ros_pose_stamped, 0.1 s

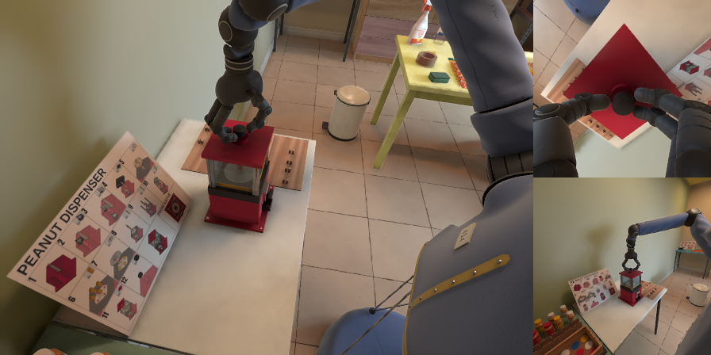R 716 -60 297, 0 0 -100, 53 85 0, 34, tips 0 -30 159, 15 27 160, -15 28 160. Base. Camera 402 451 788, 28 -61 -74, -89 -46 5
pose: {position: {x: 0.7164, y: -0.0595, z: 0.2965}, orientation: {x: 0.277, y: 0.961, z: 0.001, w: 0.001}}
gripper: {position: 0.0345}
thumb: {thumb_x: 0.0000, thumb_y: -0.0296, thumb_z: 0.1589}
index: {index_x: 0.0152, index_y: 0.0269, index_z: 0.1601}
middle: {middle_x: -0.0152, middle_y: 0.0278, middle_z: 0.1603}
base: {forward: 0.0000, left: 0.0000, turn_left: 0.000}

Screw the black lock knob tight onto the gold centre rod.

pose: {position: {x: 0.7173, y: -0.0602, z: 0.2964}, orientation: {x: 0.067, y: 0.998, z: 0.001, w: 0.000}}
gripper: {position: 0.0334}
thumb: {thumb_x: 0.0000, thumb_y: -0.0291, thumb_z: 0.1589}
index: {index_x: 0.0152, index_y: 0.0271, index_z: 0.1601}
middle: {middle_x: -0.0152, middle_y: 0.0278, middle_z: 0.1596}
